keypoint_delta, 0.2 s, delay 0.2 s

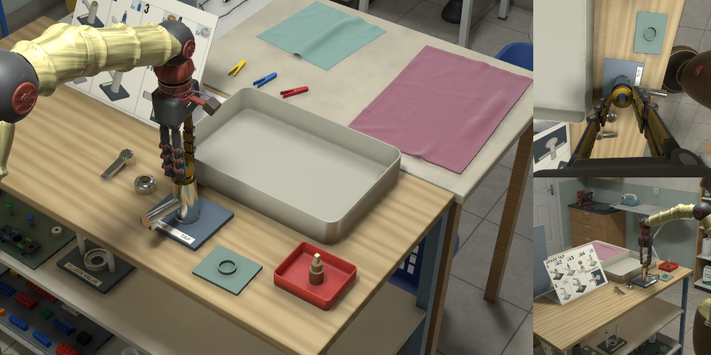R -180 1138 1362, 0 100 -1, -45 -1 -89, 42. Camera 1299, -1 66 76, 100 1 0

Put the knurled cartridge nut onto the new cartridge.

R500510500496500492504500509
